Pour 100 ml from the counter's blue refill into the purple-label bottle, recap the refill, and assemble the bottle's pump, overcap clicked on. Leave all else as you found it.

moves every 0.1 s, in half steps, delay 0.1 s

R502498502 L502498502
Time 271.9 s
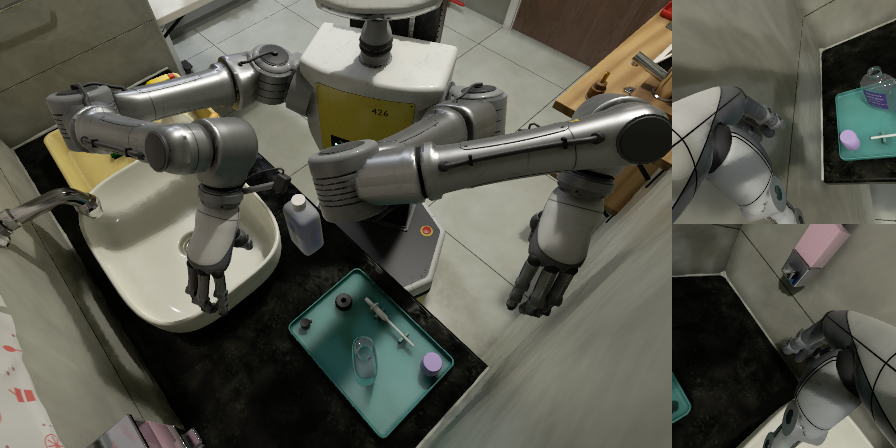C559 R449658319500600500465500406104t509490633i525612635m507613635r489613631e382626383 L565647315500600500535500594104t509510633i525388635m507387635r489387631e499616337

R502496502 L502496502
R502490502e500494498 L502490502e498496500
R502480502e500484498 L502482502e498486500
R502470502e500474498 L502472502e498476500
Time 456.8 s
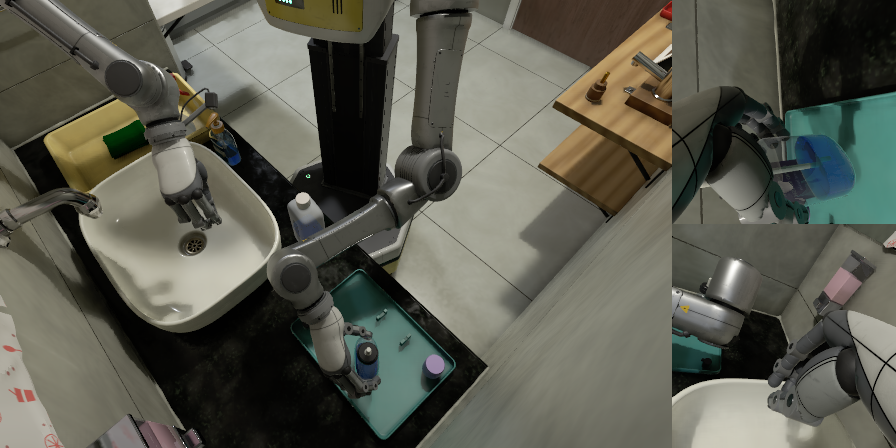C559 R434655347514598485521482404003t517541634i526560635m507560635r489544572e362557412 L503698292566575503503494600071t511493634i525406636m507407635r489411631e537659374

Lt499478498
Lt499478498m500507500
Lt499478498
Lt499478498
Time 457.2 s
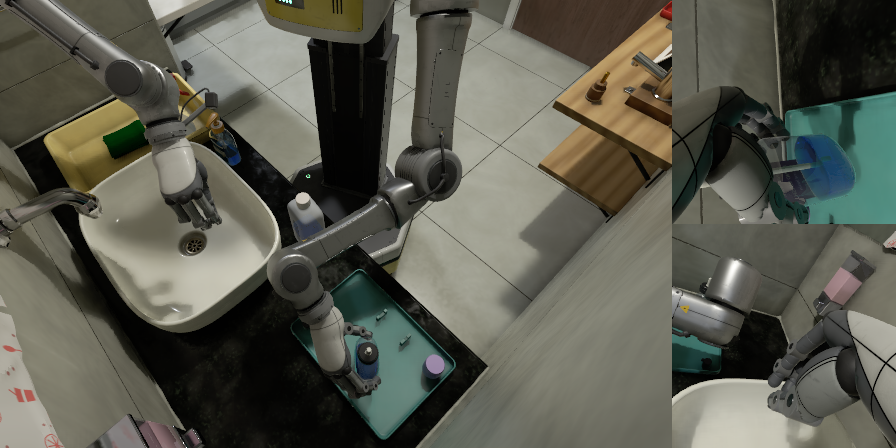C559 R434655347514598485521482404003t517541634i526560635m507560635r489544572e362557412 L503698292566575503503494600071t511493634i525406636m507406635r489411631e537659374

L500498502t499479499i499512500
Lt500490500i500506500m500503500r500501500
Lt500501500i500501500m500500499r500499500
L502498502i500499500m500499500
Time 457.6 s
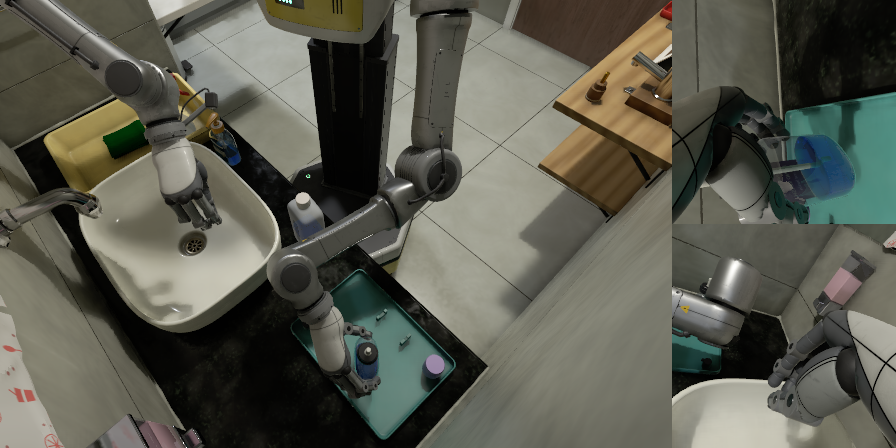C559 R434655347514598485521482404003t517541634i526560635m507560635r489544572e362557412 L503698292566575503503494600072t511494634i525406636m507406635r489411631e537659374

Lr500499500
Lt500499500i500499500m500499500r500498500
Lt500501500i500498500m500498500r500498500
Lt499505500i500494500m500495500r500494500
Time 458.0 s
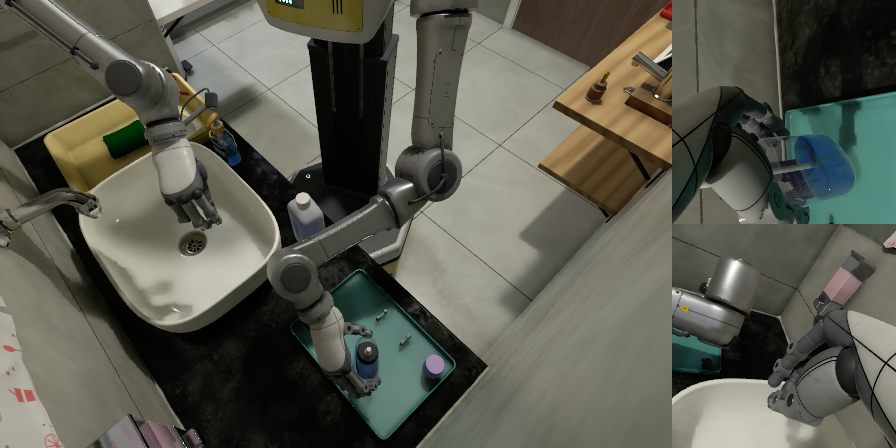C559 R434655347514598485521482404003t517541634i526560635m507560635r489544572e362557412 L503698293566575503503493600075t511495634i525404636m507405635r489410631e537659374

Lt499509500i500491500m500492500r500488500
Lt498512499i500489499m500490500r500486500
Lt499509500i500491500m500490501r500488500
Lt499504500i500495500m500493500r500491500
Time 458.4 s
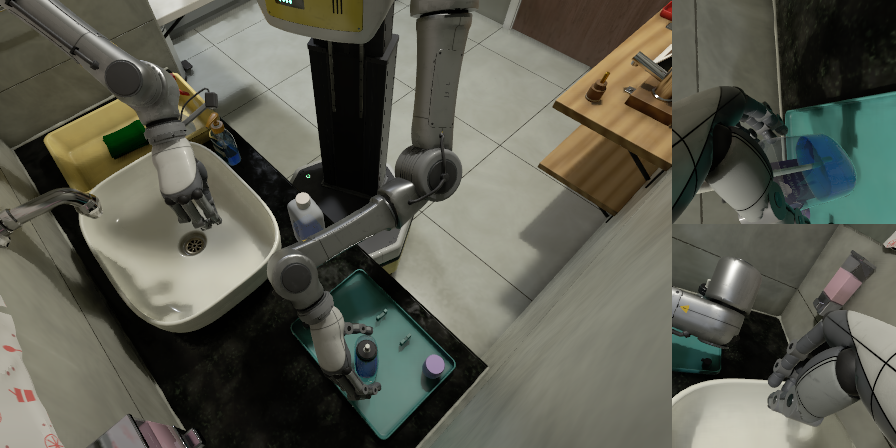C559 R434655347514598485521482404003t517541634i526560635m507560635r489544572e362557412 L503698292566575503503493600096t509506633i525393635m507395635r489396631e537659374

Lt500500501r500495500
hold
hold
Lt500499500
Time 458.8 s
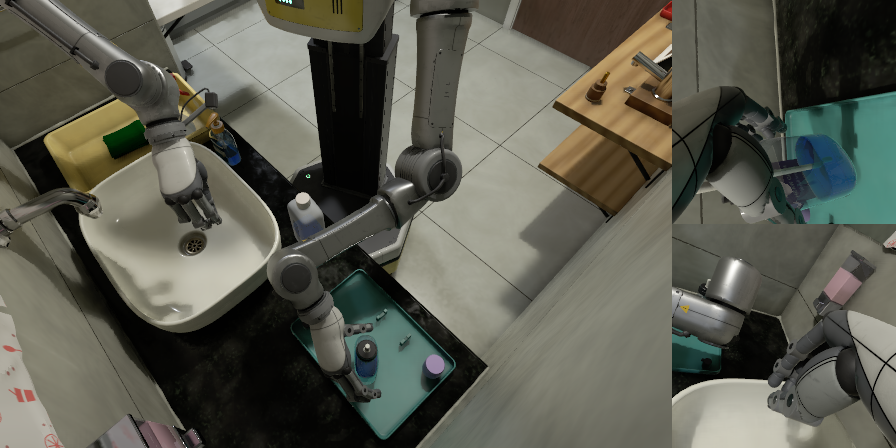C559 R434655347514598485521482404003t517541634i526560635m507560635r489544572e362557412 L503698292566575503503493600101t509508634i525393636m507390635r489390631e537659374

hold
hold
hold
hold
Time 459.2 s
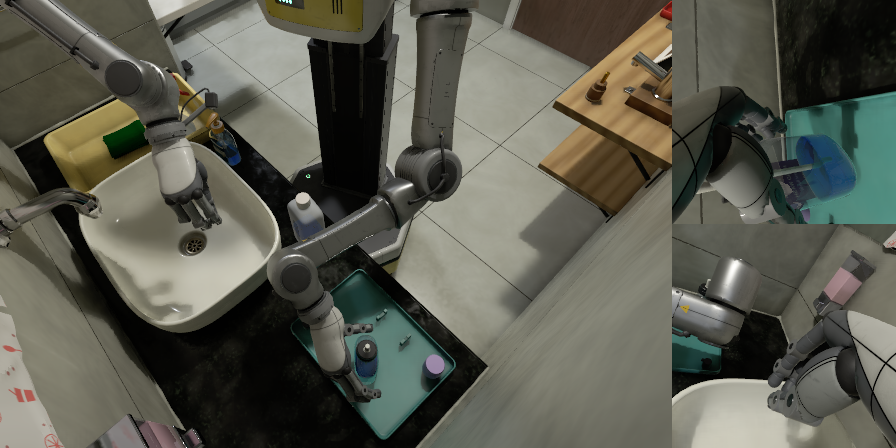C559 R434655347514598485521482404003t517541634i526560635m507560635r489544572e362557412 L503698292566575503503493600100t509507634i525393636m507390635r489390631e537659374

L500496502
L496484502496500504500
L492464502492500508500
L490450501491498512500
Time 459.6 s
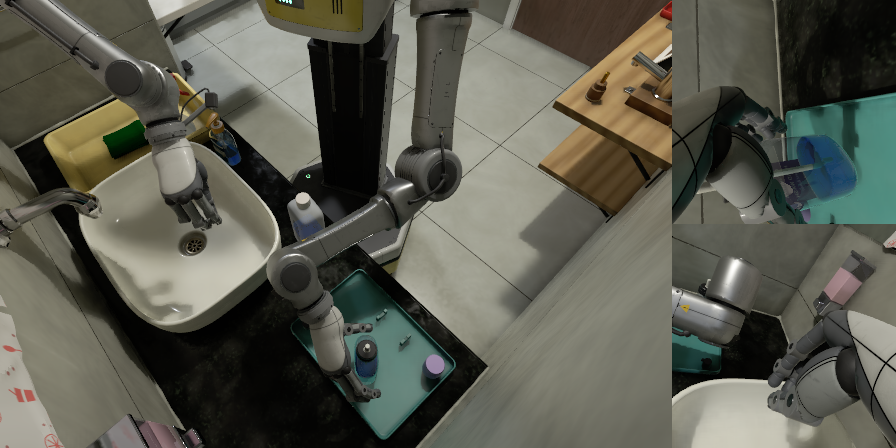C559 R434655347514598485521482404003t517541634i526560635m507560635r489544572e362557412 L503696292565576501503495600100t509507634i525393636m507390635r489390631e537660374

L488442501493496520500
L488442501495492528500
L490444501496488534500
L496450502498482538500
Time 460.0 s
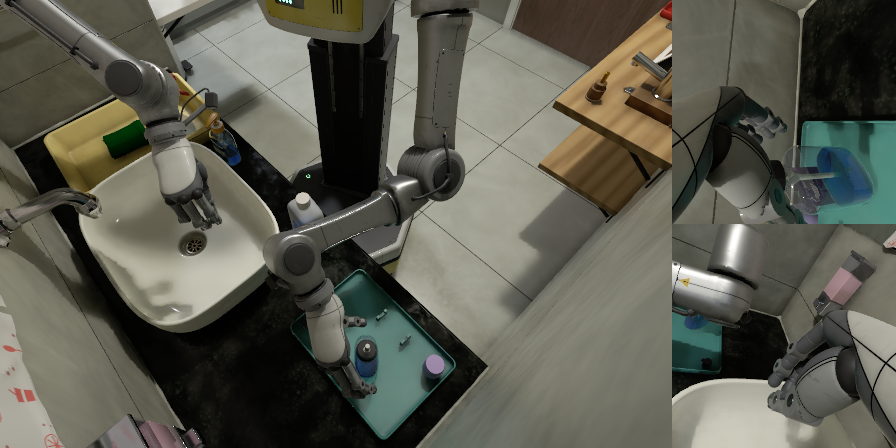C559 R434655347514598485521482404003t517541634i526560635m507560635r489544572e362557412 L499685292552586500500501600100t509507634i525393636m507390635r489390631e538660374

L504458500498478538500
L514466501496474538500
L526474503494468538500
L530480504492462534500e501510514
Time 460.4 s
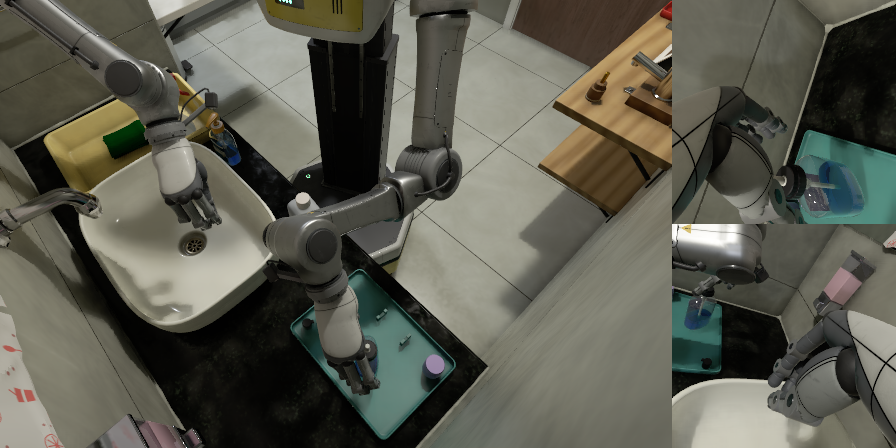C559 R434655347514598485521482404003t517541634i526560635m507560635r489544572e361557412 L500677292525597504483500598100t509507634i525393636m507390635r489390631e538662377

L528484503490458530500
L520488503491446524500
L512494503491428514500
L504496502494416506500
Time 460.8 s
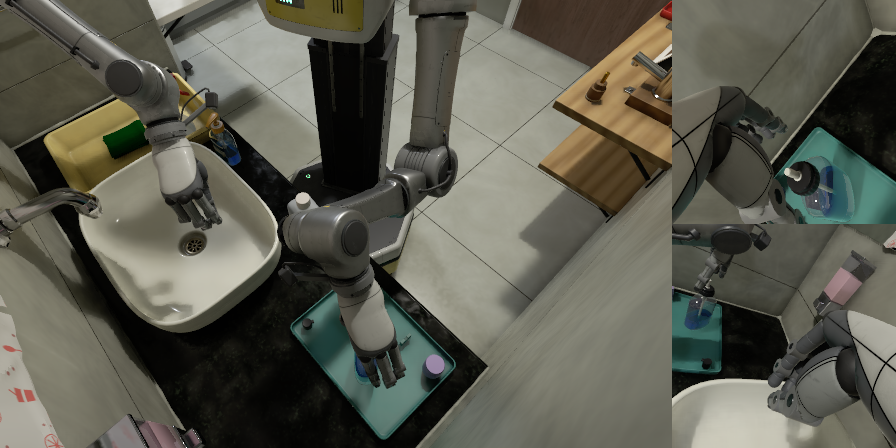C559 R434655347514598485521482404003t517541634i526560635m507560635r489544572e362557412 L504675293503600502449499586100t509507634i525393636m507390635r489390631e532663379

L500498502496410502500
L498496502498420500500e409462479
L498496502500438498500e410466489
L500498504500462498500e434474497
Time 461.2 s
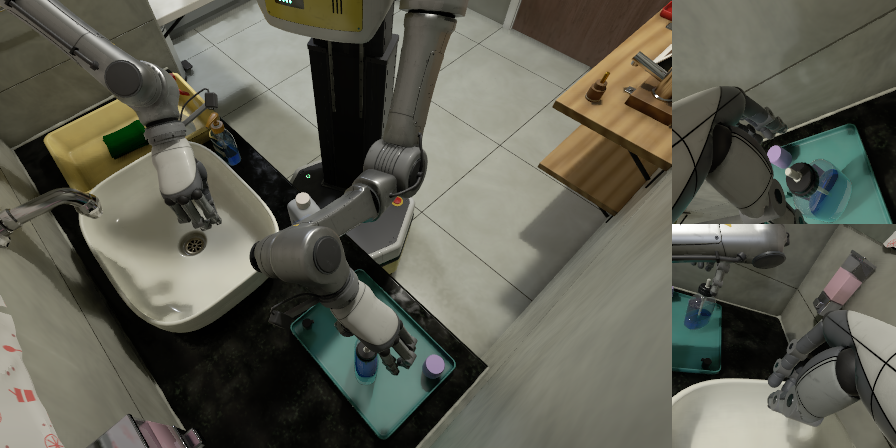C559 R434655347514598485521482404003t517541634i526560635m507560635r489544572e362557412 L504675292499600500412499547100t509507634i525393636m507390635r489390631e519658377

hold
hold
hold
L502498500500500498500
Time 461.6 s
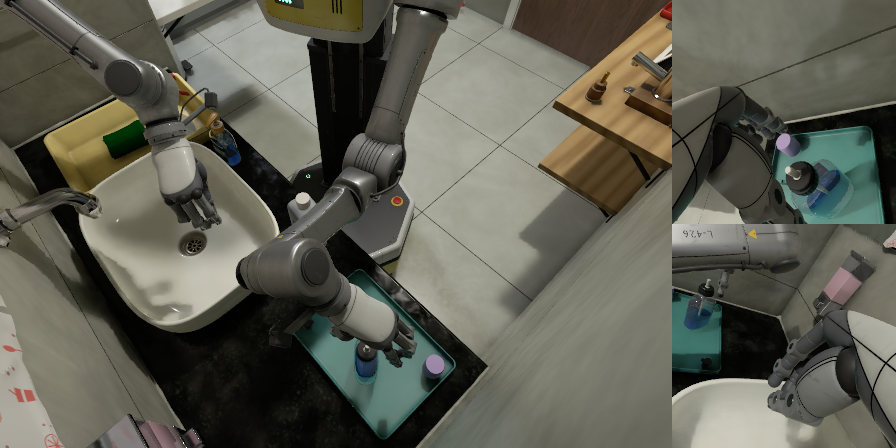C559 R434655347514598485521482404003t517541634i526560635m507560635r489544572e361557412 L504675293499600500405499532100t509507634i525393636m507390635r489390631e511656377

hold
L500498502
Lr500503500
Lt500501500i500496499m500499500r499525499
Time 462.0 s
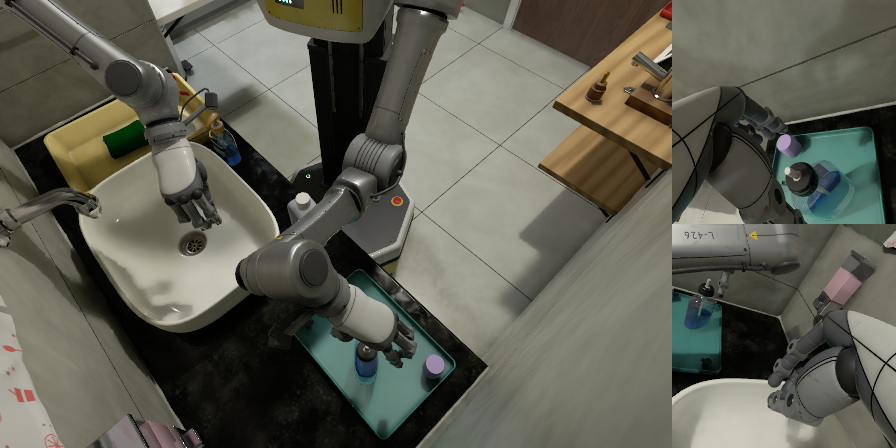C559 R434655347514598485521482404003t517541634i526560635m507560635r489544572e361557412 L504675293500600500405500532100t509507634i525393636m507390635r489390631e511655377

Lt500502499i501495498m500498500r499556480
Lt500502499r500561453
Lt500502500m500498500r501539447
Lr502512464
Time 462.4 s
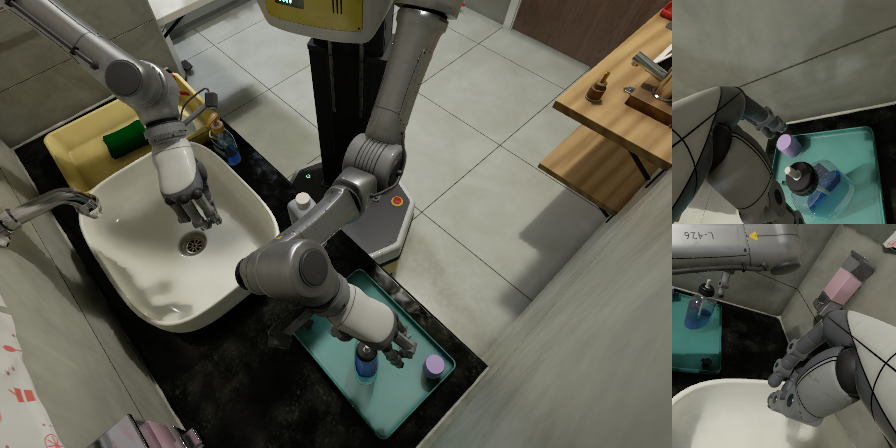C559 R434655347514598485521482404003t517541634i526560635m507560635r489544572e361557412 L504675293500600500405500532103t509509633i525392636m507388635r488453599e511655377

hold
Lr501500494
Lt501495501i500497499m500502500r500499496
L502502502t501492501i500501499m500506500
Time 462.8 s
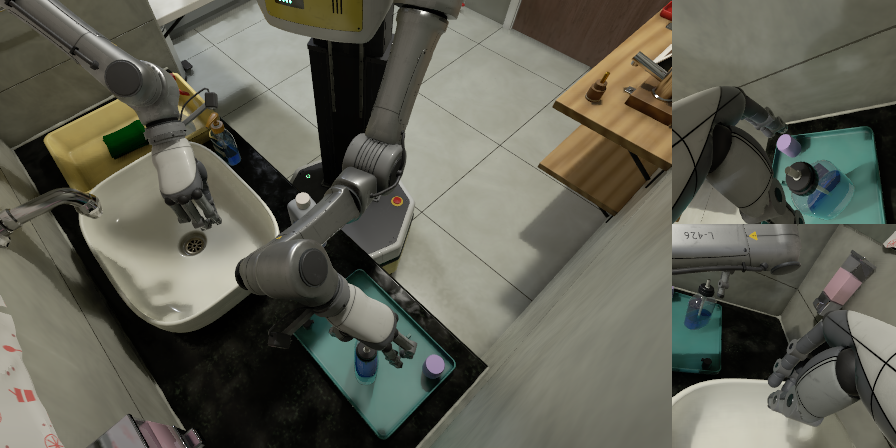C559 R434655347514598485521482404003t517541634i526560635m507560635r489544572e361557412 L504675293500600500405500532104t509510633i525392636m507387635r490457573e511655377

L502508504t502490500i500504499m500509500
L502516506t502490500i500506499m500511500
L502520506t502490500m500511500
L502520504t502489500i500505499m500511500
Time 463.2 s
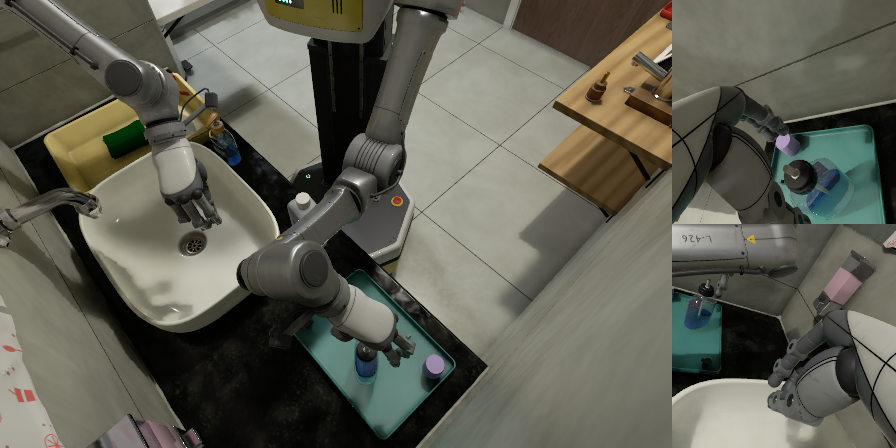C559 R434655347514598485521482404003t517541634i526560635m507560635r489544572e361557412 L504677293500600500405500532083t511498634i525399636m507398635r489456572e511657378

L502516502t502489500i500507499m500511500
L502514502t502489500i500509500m500511500
L502514502t502489500i500510500m500511500
L500510502t501491500i500511500m500511500
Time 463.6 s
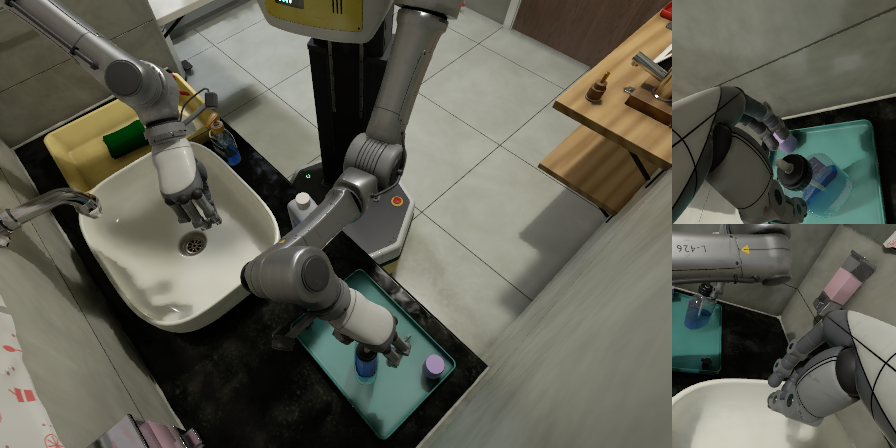C559 R434655347514598485521482404003t517541634i526560635m507560635r489544572e361557412 L504681293500600500405500532058t513484634i525408635m507412635r489456572e511658379

L500506502t501491500i500511500m500511500
Lt501492500i500511500m500511500
Lt501492500i500511500m500505500
Lt500500501i500511500
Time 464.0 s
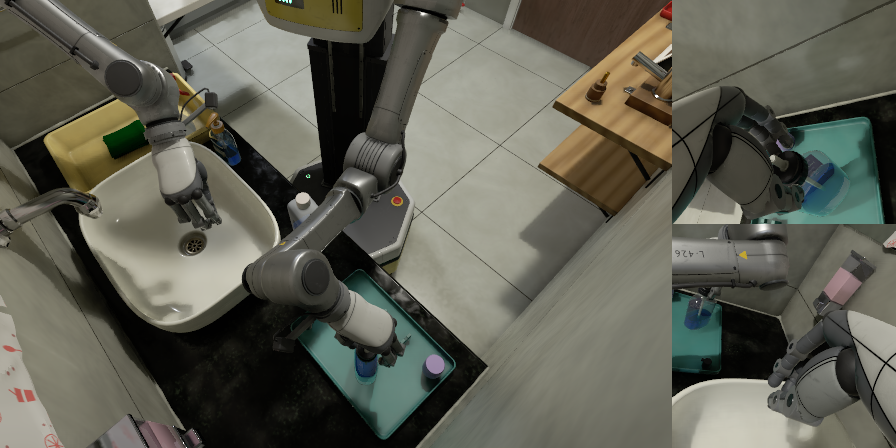C559 R434655347514598485521482404003t517541634i526560635m507560635r489544572e361557412 L504683293500600500405500532037t514475634i525420635m507424635r489456572e511658379

Lt501485496i500506498m500508497r500500498
Lt503468488i499511496m499516493r500500497
Lt503466487i498511496m499516494r500500497
Lt503469489i498514496m499518494r500500497
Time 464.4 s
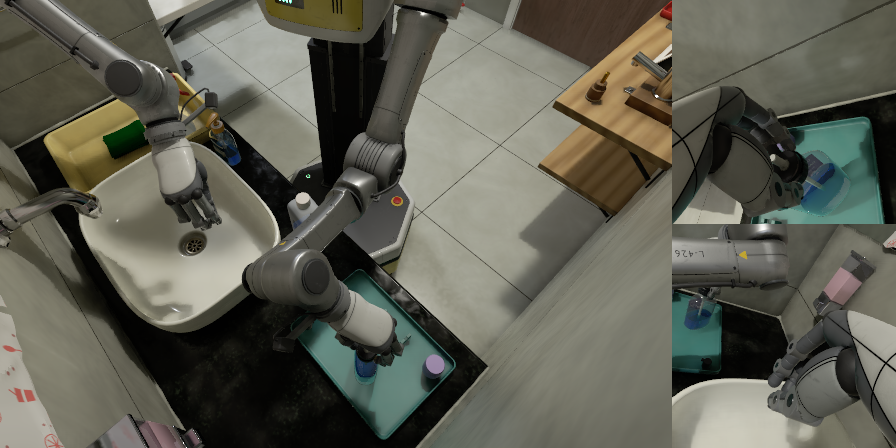C559 R434655347514598485521482404003t517541634i526560635m507560635r489544572e361557412 L504683293500600500405500532030t515471633i526425635m507426635r489456569e511658379

Lt502471490i498515496r500500497
Lt502471490m500519493r500500497
Lt502471490m500518493r500500497
L502498502t502473491i498513497m500517494r500499497
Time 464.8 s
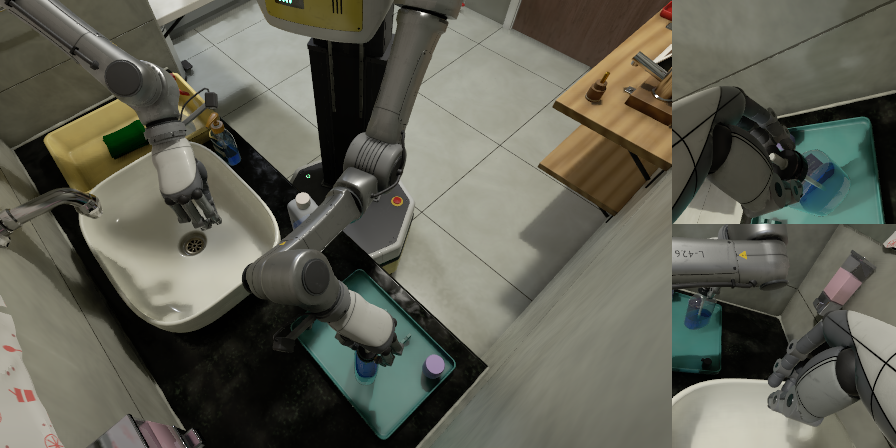C559 R434655347514598485521482404003t517541634i526560635m507560635r489544572e361557412 L504683293500600500405500532029t515471634i526426635m506426635r489456566e511658379

Lt502474491i498512497m500516494r500499497
Lt502475492r500499497
Lt501476492i498511497m499515494
Lt501476493m499515495r500499498
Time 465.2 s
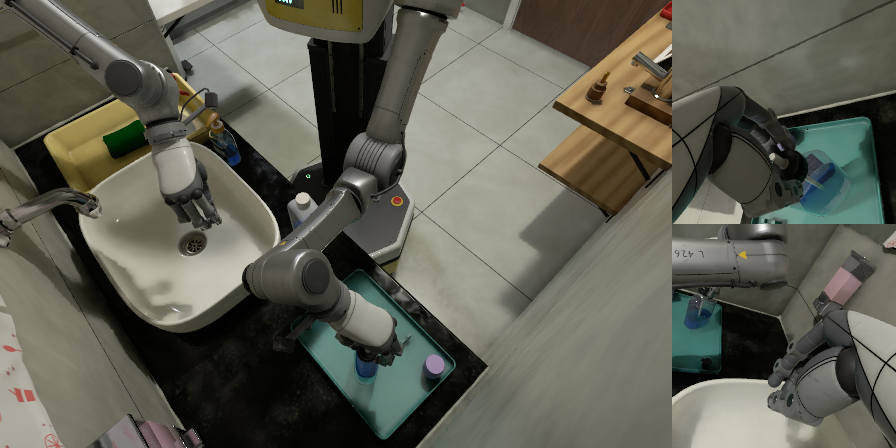C559 R434655347514598485521482404003t517541634i526560635m507560635r489544572e361557412 L504683293500600500405500532030t515472634i526426635m507426635r489455562e511658379

Lt501477493
Lt501477493i499511497m500514495r499499499
Lt501476493
Lt501475493m500514495
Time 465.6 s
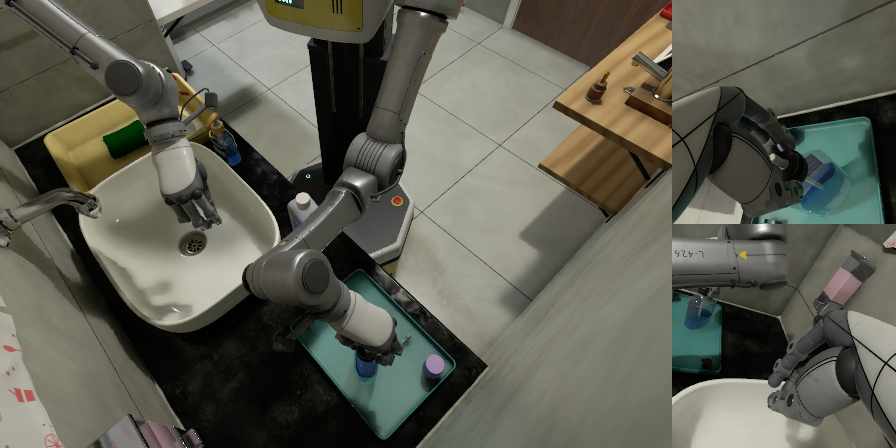C559 R434655347514598485521482404003t517541634i526560635m507560635r489544572e361557412 L504683293500600500405500532030t515472634i525426635m507427635r489454560e511658379

Lt501474492m500515494
Lt501474492
Lt501474492
Lt501474492
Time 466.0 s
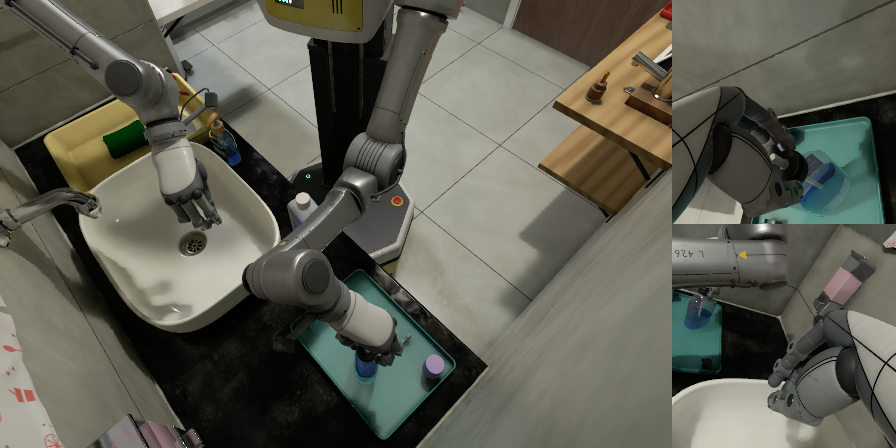C559 R434655347514598485521482404003t517541634i526560635m507560635r489544572e361557412 L504683293500600500405500532030t515472634i526426635m507427635r488454560e511658379

Lt501474492
L502498502t501474492
L504498502t501475492
Lt501475492
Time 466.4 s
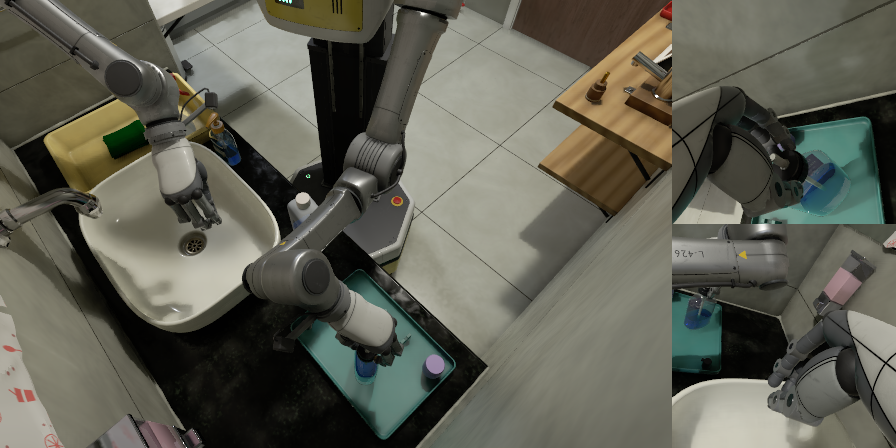C559 R434655347514598485521482404003t517541634i526560635m507560635r489544572e361557412 L504683293500600500405500532030t515472634i526426635m507427635r488454560e511658380

Lt501475492
Lt501474492
Lt501474492
L502500502t502470490i498513497m499517494
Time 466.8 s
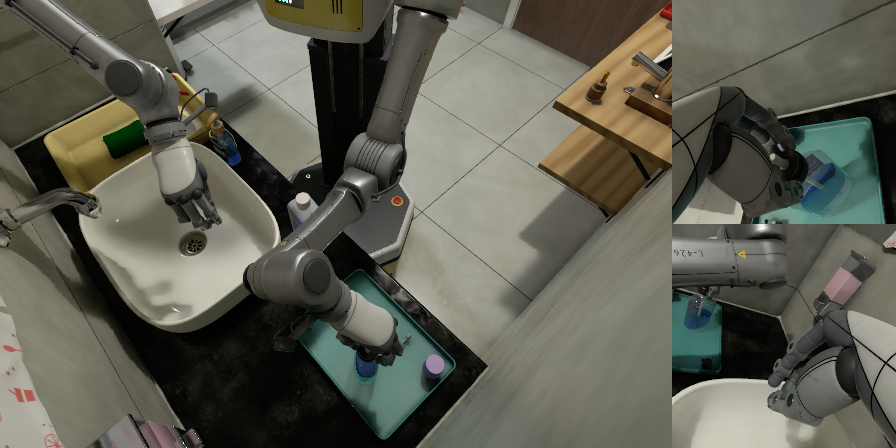C559 R434655347514598485521482404003t517541634i526560635m507560635r489544572e361557412 L504683293500600500405500532030t515472634i526426635m507427635r488454560e511658380

L502504502t502469489m499517493
L502506502500506500500t502469489
L500508502500516500500t503467488i498514496m499518493
L502508500500528500500t503463485i498517495m499520492
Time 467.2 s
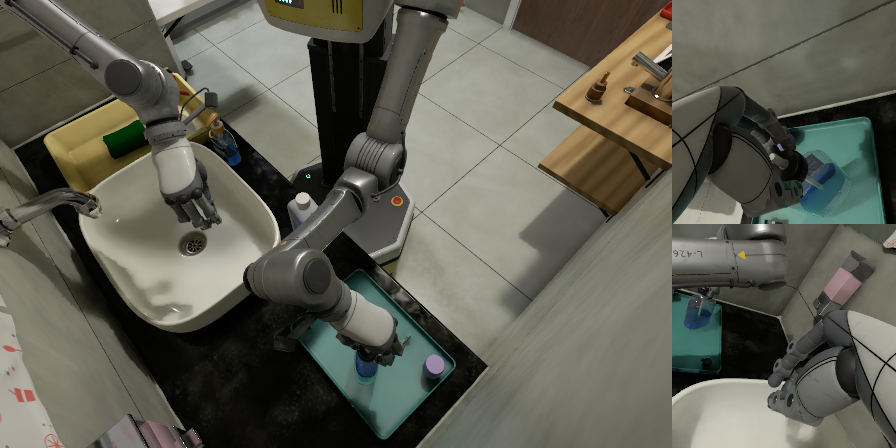C559 R434655347514598485521482404003t517541634i526560635m507560635r489544572e361557412 L504683293500600500406500535029t515472634i526426635m507427635r488454560e512659380

L504508500500536500500t504459482i497519494m499522490
L504508502500546500500t504457481i497520494m499523490
L504508502500552502500t504458481
L504508502500558502500t504458481
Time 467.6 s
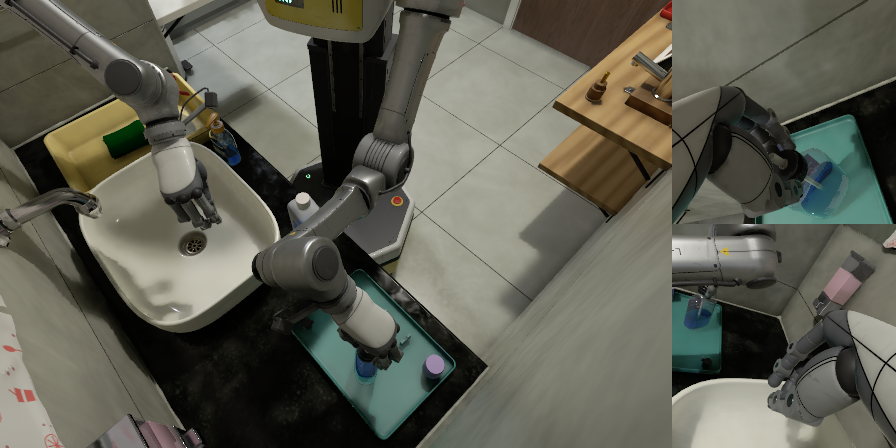C559 R434655347514598485521482404003t517541634i526560635m507560635r489544572e362557412 L504683293501600500420501559029t515471634i525426635m506427635r488454560e519664384

L504508502500558500500t504459482i498519494
L504508502500558500500t503461483m500522491e570520510
L504508500502558502500t503462484i497518494e586512498
L504508500502560502500t503463484m500521491e580508500
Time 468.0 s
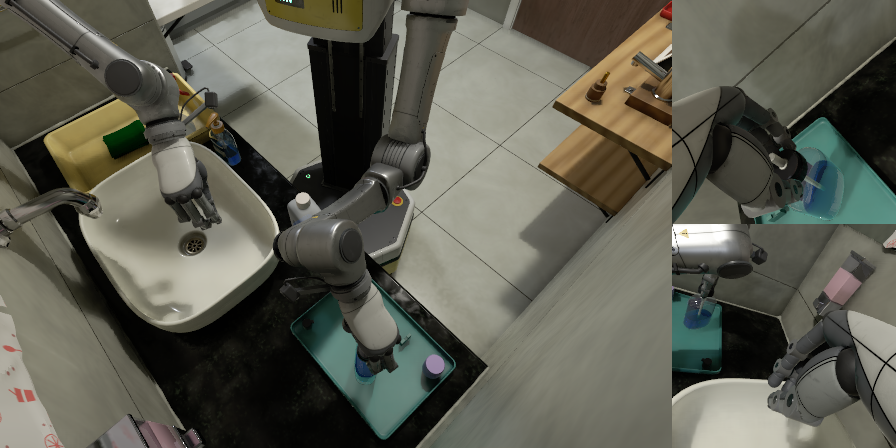C559 R434655347514598485521482404003t517541634i526560635m507560635r489544572e362557412 L505683293501600499450501587029t515472634i526427635m507427635r488454560e533668387

L504508502502560502500t503463485i497517495e568506506
L502508502500558502500t503463485i498516495m499520492
L502508502500558502500t503462485
L504508502502558502500t503462485
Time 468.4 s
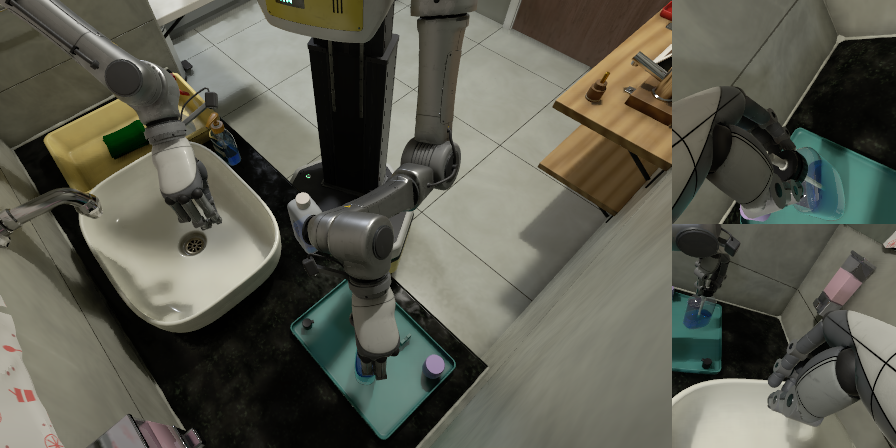C559 R434655347514598485521482404003t517541634i526560635m507560635r489544572e362557412 L505683293501600499490501599029t515472634i526427635m507427635r488454560e545669387

L504508502502558502500t503462485
L504508500502558502500t503462485
L504508502502560502500t503462485
L504508502500560502500t503462485
